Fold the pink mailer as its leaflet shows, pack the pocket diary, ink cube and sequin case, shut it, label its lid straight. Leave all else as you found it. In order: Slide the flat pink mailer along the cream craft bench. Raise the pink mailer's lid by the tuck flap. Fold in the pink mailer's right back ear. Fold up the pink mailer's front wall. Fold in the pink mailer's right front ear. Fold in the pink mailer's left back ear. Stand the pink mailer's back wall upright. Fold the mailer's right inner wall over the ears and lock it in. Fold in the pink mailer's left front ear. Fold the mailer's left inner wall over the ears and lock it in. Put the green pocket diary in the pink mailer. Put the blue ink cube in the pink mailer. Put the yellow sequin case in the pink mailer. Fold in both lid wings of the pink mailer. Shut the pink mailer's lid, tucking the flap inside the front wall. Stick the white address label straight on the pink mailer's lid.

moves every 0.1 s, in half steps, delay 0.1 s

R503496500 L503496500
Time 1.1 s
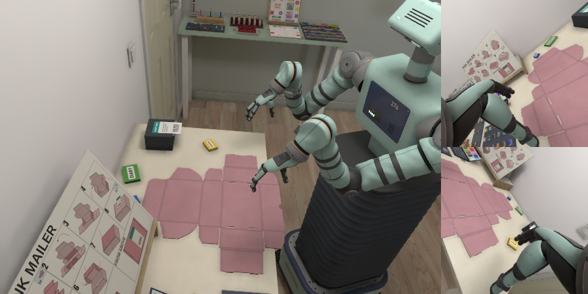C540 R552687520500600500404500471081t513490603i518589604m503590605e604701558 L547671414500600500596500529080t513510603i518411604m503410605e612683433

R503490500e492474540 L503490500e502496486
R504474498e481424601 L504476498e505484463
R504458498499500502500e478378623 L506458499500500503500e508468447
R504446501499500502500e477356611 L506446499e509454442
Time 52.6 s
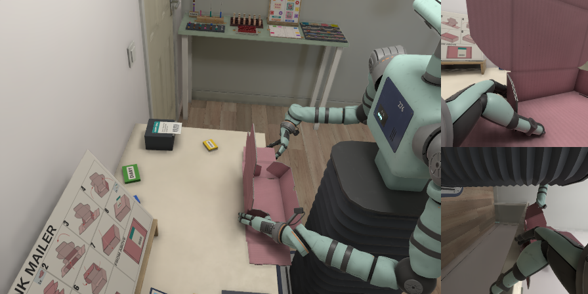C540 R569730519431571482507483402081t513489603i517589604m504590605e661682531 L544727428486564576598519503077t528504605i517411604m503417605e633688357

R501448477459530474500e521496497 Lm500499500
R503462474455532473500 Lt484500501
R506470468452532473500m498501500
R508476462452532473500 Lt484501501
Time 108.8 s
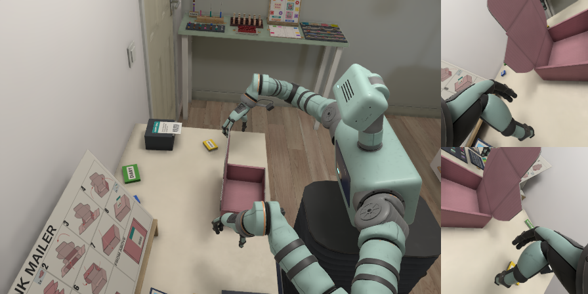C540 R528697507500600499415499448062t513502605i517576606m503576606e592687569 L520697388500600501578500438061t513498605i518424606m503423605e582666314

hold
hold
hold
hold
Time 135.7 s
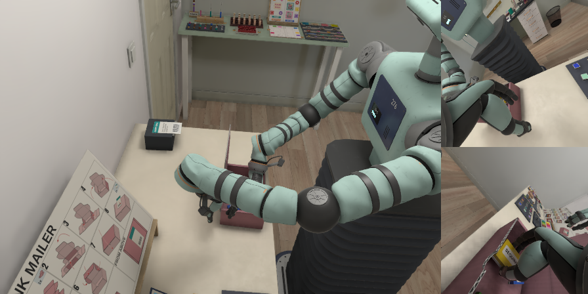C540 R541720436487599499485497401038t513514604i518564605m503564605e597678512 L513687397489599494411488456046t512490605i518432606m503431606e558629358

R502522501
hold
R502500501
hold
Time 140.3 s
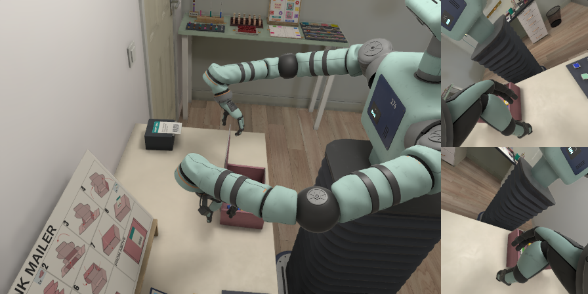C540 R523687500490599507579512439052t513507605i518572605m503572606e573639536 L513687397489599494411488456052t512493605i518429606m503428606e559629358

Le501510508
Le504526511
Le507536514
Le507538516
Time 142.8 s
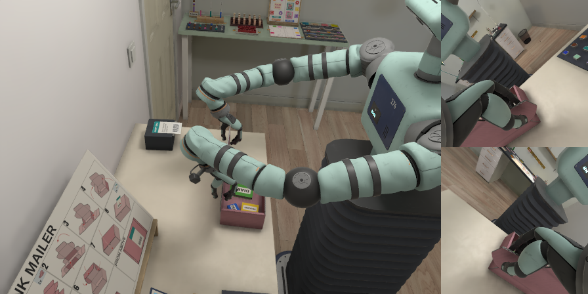C540 R521687482488599503596512476017t513522605i518553605m503550606e565637519 L514686415488599499401488495016t513478605i518447606m503450606e557636379

R503498500500504500500t500505500i500495500m500495500 L504496498500498500500t500494500i500507500m500506500
R507498498500520500500t500505500i500495500m500495500 L508496499500480500500t500494499i500507499m500505499
R513496497500538500500t500505500i500495500m500499500 L513498500500460500500t500494500i500506499
R518496494500558500500t500502500i500495500e521524534 L517498501500442500500t501493498i500505498m501504498
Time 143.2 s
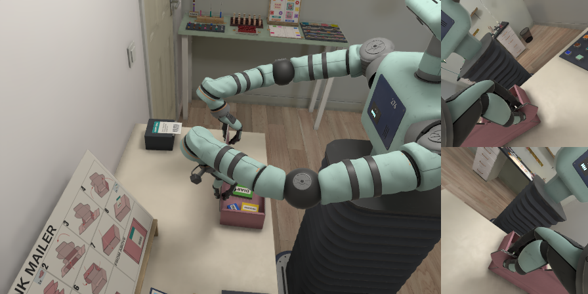C540 R521687482488599504595512470006t513527605i518547605m503544606e565638520 L514686415488599498401488489004t513472605i518455606m503456606e557636377

R519498493498574499500t501509497i500496498m501496498 L522496502501426498500t503479491i499512494m501509495
R522498490497586497500t503522491i499488494m501491495 L523498506503414497500t505468483i498519489m501514492
R523498485495592496500t505534482i498482488m501486492 L524498509505408497500t506465480i498518489m501516491
R520498483493588496500t506535480i499484489m501484491 L523496514505412497500m501517490
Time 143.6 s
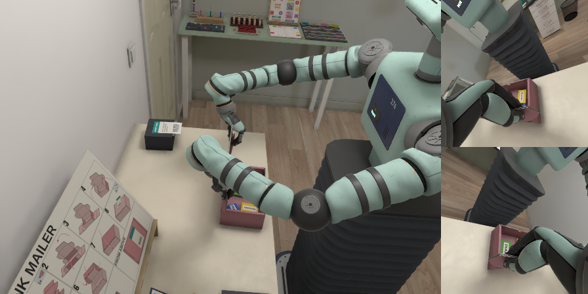C540 R525687480492599509566511426001t512529605i517540603m504545606e572643530 L518687416491599493421489440000t511470604i518462603m503455606e561641365

R517496480491582498500i499486491m501483490 L521496515507418495500e538538454
R514496477491578498500i499487492e544534529 L519496518508420496500
R511496478490576499500 L515498520508422499500t508466480
R508498478492574501500t508533481 L512498520510428501500
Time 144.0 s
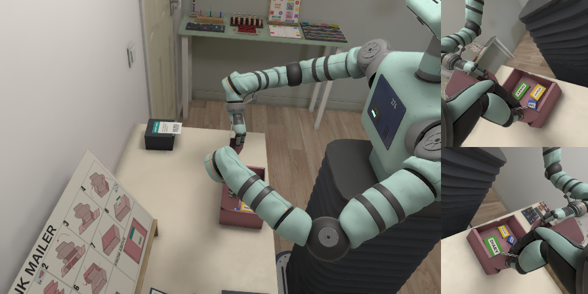C540 R528687476499600506508506401000t511531604i517538602m503545606e581650539 L523686419499600494473494404000t510469604i517462603m504456606e569649354

R504498480492570501500 L509498520510432501500
R501496480493562502500 L506498521507438501500
R503498481497554503500e517522496 L506498518503446503500
R512502489499532510500 L514502509502468510500t509467481
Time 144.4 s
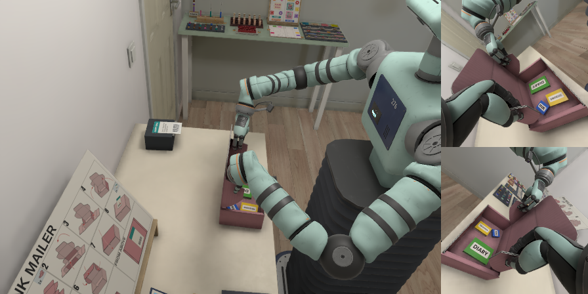C540 R529687471500600500457500410000t511531604i517539602m503544606e588655543 L524686424500600500525500403000t510469604i517462603m504456606e576655348

R524506494502510520500 L524508499503490518500
R532514496503502531500 L532514496504498529500e553544484
R537518497504500539500 L538518495504500539500e570554485
R540524499505496544500 L541524495501504545500
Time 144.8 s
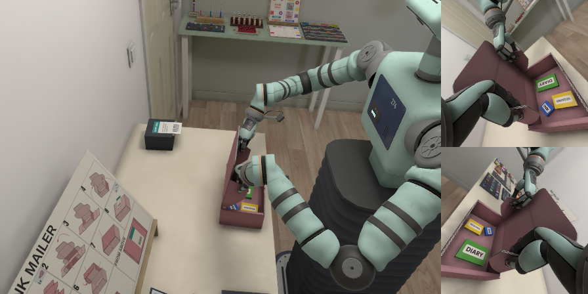C540 R533689469482598501445491417000t511531604i517539602m503544606e600664544 L529689425482598502538509408000t511469604i517462603m504456606e588664344

R540530499510492547500 L539528494501510548500
R536532501514482548500 L535532493496518549500t510467480
R530534502520472545500 L530534492489526548500
R527536502525470542500 L526534493483530546500
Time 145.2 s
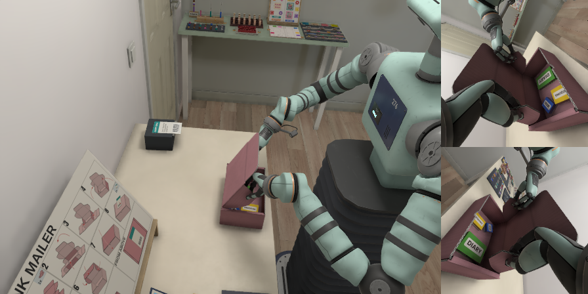C540 R540694469453588505456481412000t511531604i517539603m503544606e613670545 L535694423453588504526519405000t511469604i517462603m504456606e602671341

R523536504528472539500 L522534495483528543500
R519534503526476537500t508532482i499484491 L518534494482524540500
R514532502524480533500 L515530494484520538500
R512528502521486528500 L511526496486516532500
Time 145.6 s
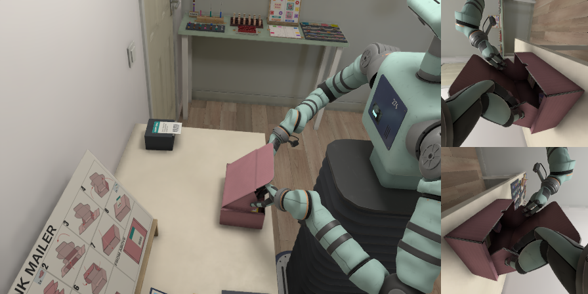C540 R544701470427568507481490402000t513531604i517540603m503543605e622671548 L539701422428569507500510401000t513469604i517460604m504457606e610671336

R509522502518490523500i499482489 L508520496487510525500t507468482i498520488
R503512503510494513500 L504510495491504514500
hold
L500498497500500500500i498522487
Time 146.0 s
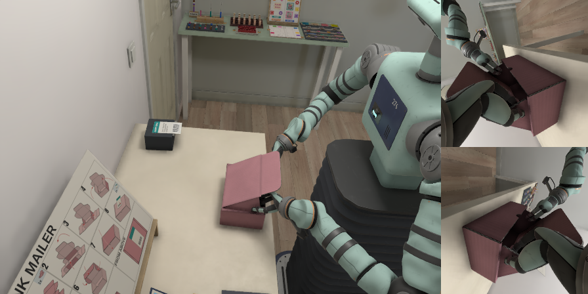C540 R545706470416554508490499400000t514532604i517541604m503542605e626673547 L540705422417555508490500400000t514468603i518459604m504458605e614673336

hold
hold
Lt504476489i498517491m501511494
Lt501491497i499506497m500504498
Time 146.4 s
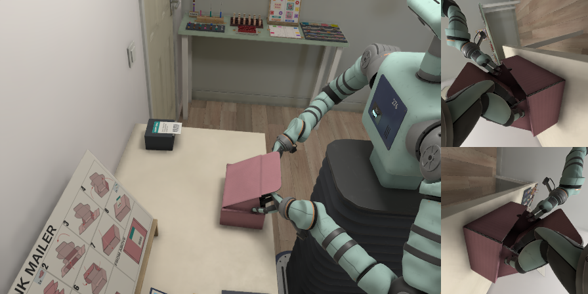C540 R545706470416554507491499400000t514532604i517541604m503542605e626673547 L541705422416554509490500401000t514468604i517459605m504458605e614672336

Lt500501500i500499500m501500500
Rt505531482i499481488 Li500499500m502499500
Lt501502500i500498500m501498500
Lt501502500i500498500m500498499
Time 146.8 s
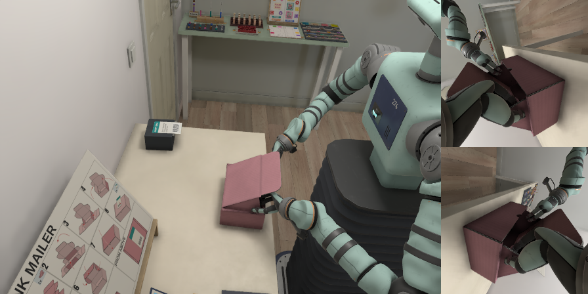C540 R545706470416554507491499400000t514532604i517541603m503542605e626672547 L541705422416554509490500401001t514470604i518456605m504455606e614672336

Lt500505500i500493500m500493500
Lt499511500i500486499m500486499
Lt499515500i500481499m500483499
Lt499518500i500481500m500485499
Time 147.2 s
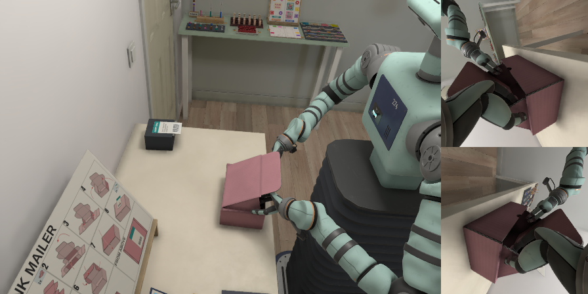C540 R545706470416554508491499400000t514532604i517541603m503542605e626672547 L540706421417555508490500400017t514477604i517447605m504446606e614672336

Lt499519501i500482501m500483500
Lt499519500i500483501m500482500
Lt500516500i500482500m500480500
Rt504531483m501487492 Lt500515499m500483500
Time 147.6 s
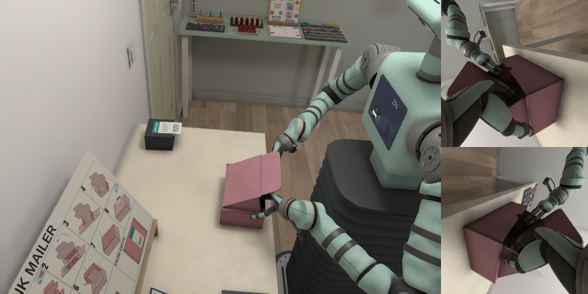C540 R545706470416554508491499400000t514532604i517541603m503542605e626672547 L540705421417555508490500400061t513498605i518424606m504425606e614672336

Li500491499m500489500
Li500495499
hold
Lt500501500
hold
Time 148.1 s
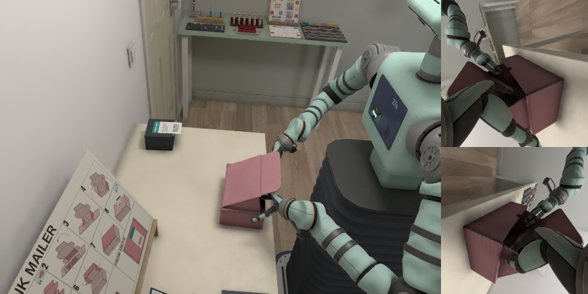C540 R545706470416554508491499400000t514532604i517541603m504542605e626672547 L540705421417555508490500400080t513511603i518411604m504411606e614672336

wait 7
L504496501
L518486500
L532476496
L537472487500500497500
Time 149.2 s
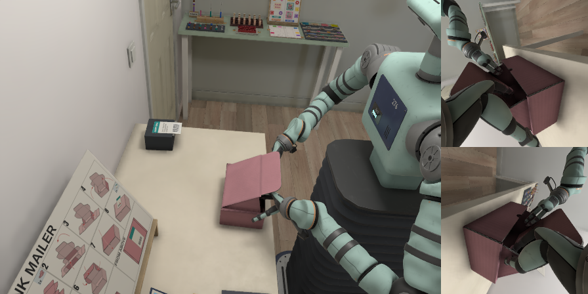C540 R545706470416554508490499400000t514532604i517541603m504542605e626672547 L542704421417555508490500400080t513511603i518411604m504411606e616672335

L530470473499500492500
L509472445498500480500
L489476423497500469500
L470472430496500455500e421386439
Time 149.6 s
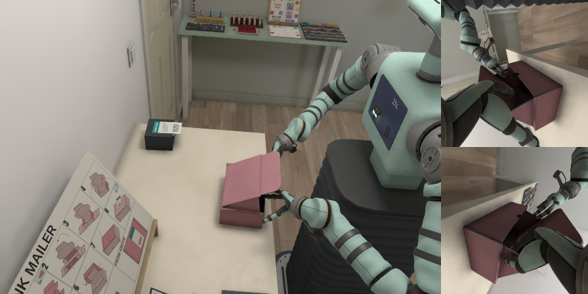C540 R545706470416554508490499400000t514532604i517541603m504542605e626672547 L548699415421561508490500400080t513511603i518411604m504411606e617665327

L456466453495498446500e398384467
L446460484495496444500e386400499
L443458512496496442500e388428529
L449466549497498445500
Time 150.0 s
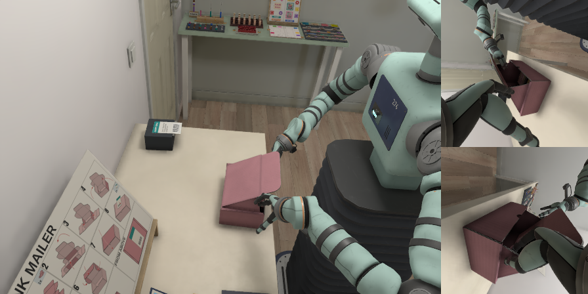C540 R545706470417554508490500400000t514532604i517540603m504542605e626672547 L540694404448586505492500400080t513511603i518411604m504411606e597642319

L460480576495498449500
Rt503531483 L471492593496498458500
L480502598498500465500
L488510589499500473500
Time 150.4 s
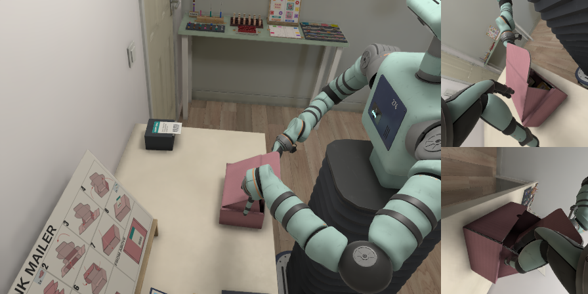C540 R545706470417555508490499400000t514532604i517541603m504542605e626673547 L531690419484599501493500400080t513511603i518411604m504411606e574638335

L497514576498498480500
L508518553
L515522536500500497500
L511514517
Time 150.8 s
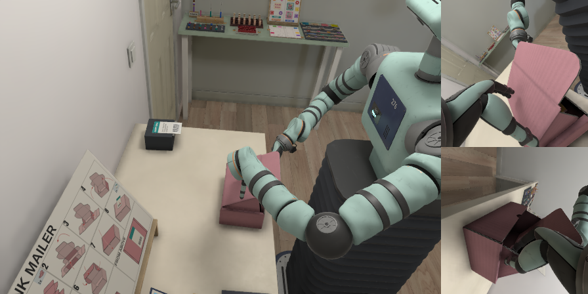C540 R545706470417555508490499400000t513532604i517541603m504542605e626673547 L531694436500600499494499400080t513511603i518411604m504411606e565641353

hold
hold
hold
Rt501517493i499490495m500493496
Rt500501500i500499500m500499500
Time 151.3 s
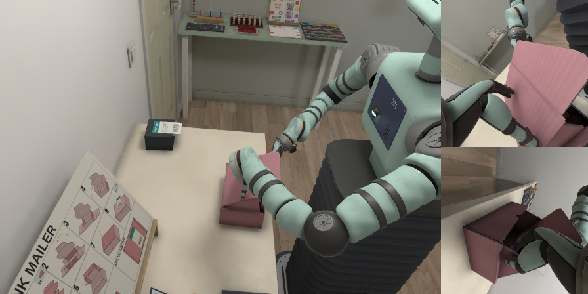C540 R545706470417555508490499400000t513532604i517541603m504542605e626673547 L532696438500600500494500400080t513511603i518411604m504411606e565642353

Rt500499500i499501500m500501500
Rt500499500i497502500m501502500
Rt500499499i499502499m500502499 L502498501
Rt500498500i500503500m500503500
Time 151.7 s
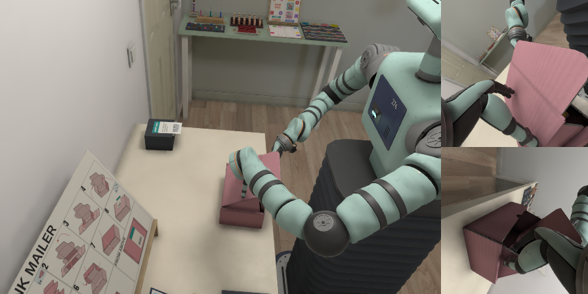C540 R545706470417554508490499400001t514529604i518542604m504543606e626673547 L532696438500600500494500400080t513511603i518411604m504411606e565642353

Rt499492500i500511501m500511500
Rt499487500i500519501m500516500
Rt499484500i500521501m500518500
Rt500482500i500520501m500519500
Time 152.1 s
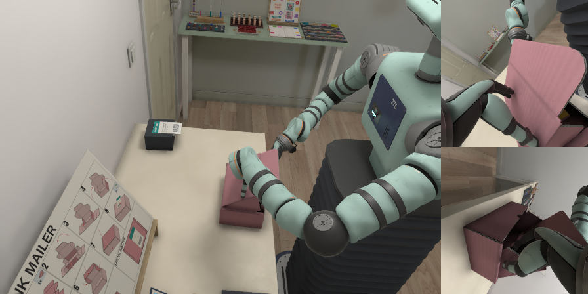C540 R545706470417554508490499400017t513523604i517552604m504553605e626673547 L532696438500600500494500400080t513511603i517411604m504411606e565642353

Rt500482500i500519501m500519500
Rt500481500i500518501m500520500
Rt500483499i500518499m500519500 Li501500500
Rt500488499m500514500
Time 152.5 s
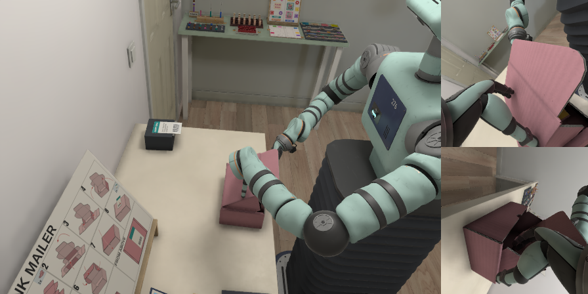C540 R545706470416554508490499400069t512498605i518581606m504579606e626673547 L532696438500600500494500400080t513511603i517411604m504411606e565642353

hold
hold
hold
hold
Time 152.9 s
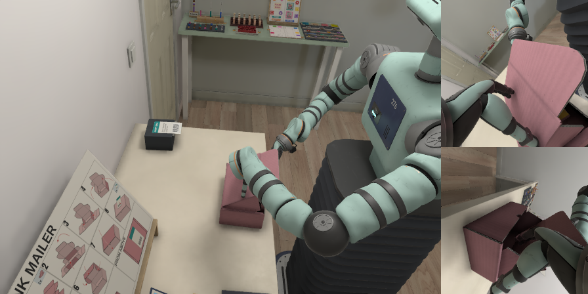C540 R545706470416554508490499400081t512490603i518589604m504590606e626673547 L532696438500600500494500400080t513511603i518411604m504411606e565642353

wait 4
R511492499
R525482498
R537474500501500498500
R540470505500500497500
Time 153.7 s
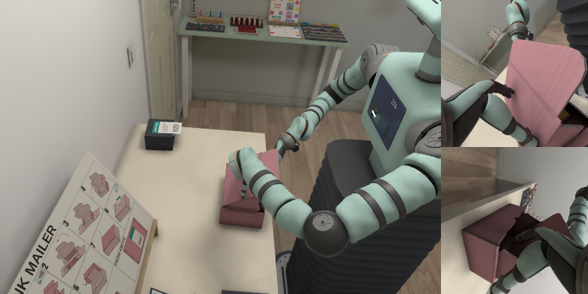C540 R548704470417555508490500400081t512490603i518589604m504590606e628672548 L532696438500600500494500400080t513511603i518411604m504411606e565642353

R529472527499500489500
R514478561498500477500
R505480575493506468500
R503480568485514464500
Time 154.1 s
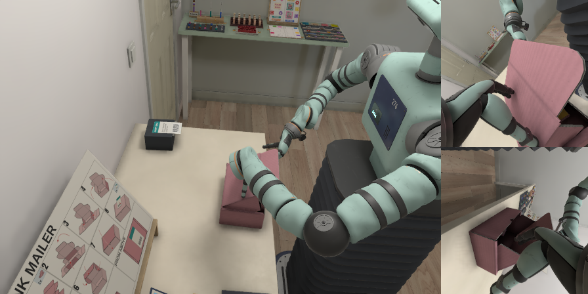C540 R554699479424565508490499401081t512490603i518589604m504590606e629664556 L532696438500600500494500400080t513511603i518411604m504411606e565642353

R507482542479524469500 L506504499
R510486506472532474500 L513514500
R513490485468538479500 L518524500
R511490481469540482500 L520530498
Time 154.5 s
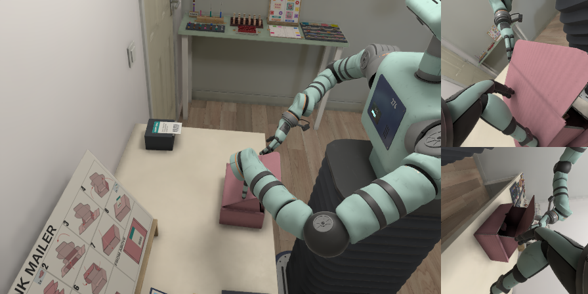C540 R556697485442581507469486406081t512490603i518589604m504590606e630656563 L533698438500600500494500400080t513511603i518412605m504411606e566643353

R511490481470540480500 L517532498
R511492481470540480500 L513532500
R506494477470540480500 L510530501
R500498469470536477500 L507524498
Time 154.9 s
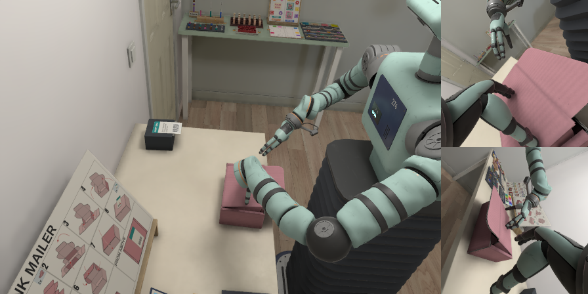C540 R558696480459591501436472429081t512490603i518589604m504590606e640671550 L536705438500600500494500400080t512511603i518412605m503411605e568648354

R492504457469534474500 L504516498m500499500
R484510447468534473500 Li500499500m501499500
R478514442468532470500
R476516441468530470500 Lm501498500
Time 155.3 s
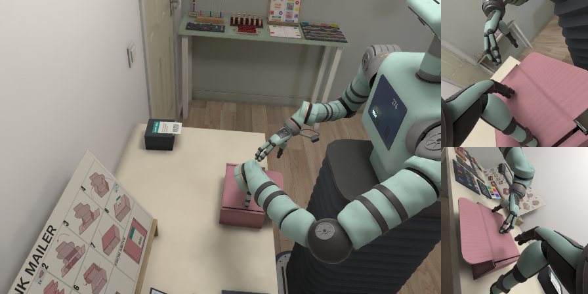C540 R556698470475596488417473452081t512490603i518589604m504590606e639681536 L536707438500600501494501400080t512511603i518411604m503411605e569649354

R480516446472528474500 L503504500
R485514459477522481500
R491518474483516489500
R498524490
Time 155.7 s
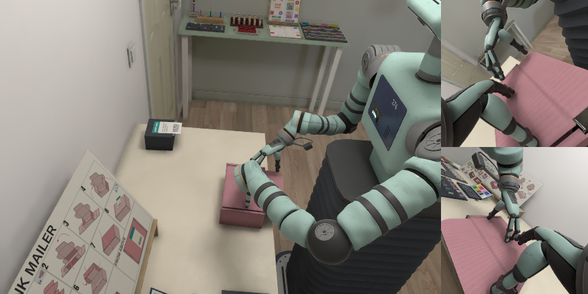C540 R552702459489595472405481474081t512490603i518589604m504590606e636687519 L536707438500600501494501400080t512511603i518411604m503410605e569649354

R504524498495502506500
R506520502496500517500 L504502501m501499501
R506516505495500525500
R505516504493500528500 L503502500
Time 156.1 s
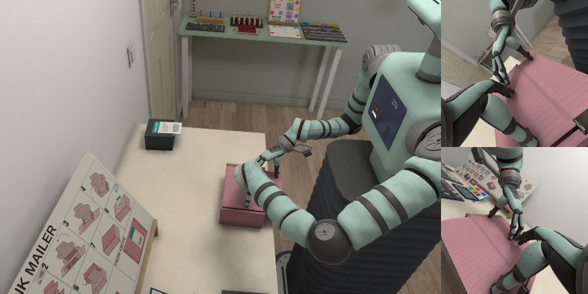C540 R552707458482593469406474477081t513489603i518589604m504590606e640688518 L536707438500600501494501400080t512511603i518411604m503410605e569649353

R502516504494498529500 L503500500
R496514505494498529500 L502500501
R493510505494500526500 L502498501
R495506503495500522500 L502498501
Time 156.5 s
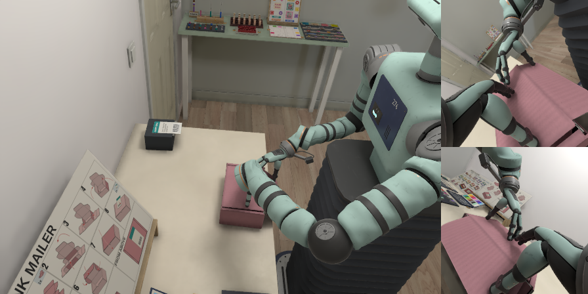C540 R551709459464586464413455478081t514489603i518589604m504590606e647686521 L536707438500600501494501400080t513511603i518411604m503410605e569649353

R506506499497500516500 Lm501500500
R522506495498500509500
R532508487t498502500 L494490501
R533506483t498501500 L483476502
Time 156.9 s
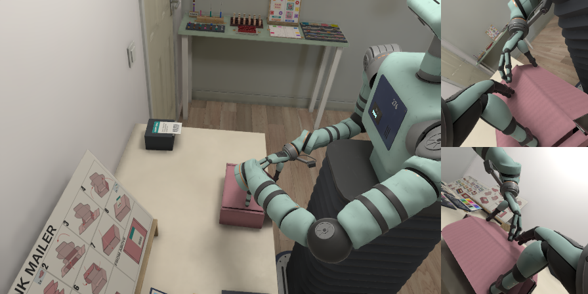C540 R554710458458582462417448479081t514489603i518589604m504590606e652686520 L536706438500600500494500400080t513511603i518411604m504410605e568648354

R529502480 L468468507
R525500476500500500500 L457470511500502500500m499501500
R519498474501500498500 L444480521
R511498478t500501500 L432494532500504500500
